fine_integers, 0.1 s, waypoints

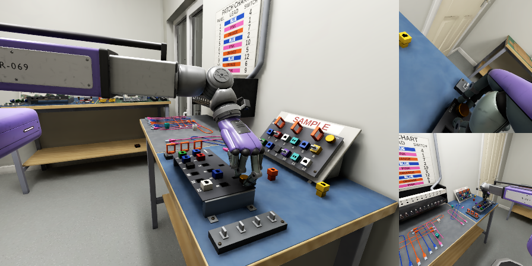R 684 -134 64, -1 1 -100, 26 -97 -1, 24, tips 15 27 122, 24 67 123, 6 66 122, -8 29 68, -18 31 60. Base. Camera 488 -483 285, 23 93 -29, 97 -24 2
68358,-13376,6357,-31053,-4033,126,2410,1454,2733,12169,2411,6694,12333,639,6592,12233,-794,2860,6819,-1764,3059,6015,0,0,0

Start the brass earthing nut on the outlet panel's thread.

68335,-13536,6395,-29007,-11865,-14,2456,1451,2841,12234,2424,6672,12309,638,6759,12249,-895,2967,7412,-1763,3165,6676,-18,75,1
